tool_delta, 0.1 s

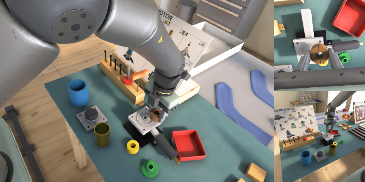R 118 528 419, 0 100 0, 62 0 -78, 43. Camera 1474, 7 71 70, 100 -9 0

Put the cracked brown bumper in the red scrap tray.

R524544512500500500490
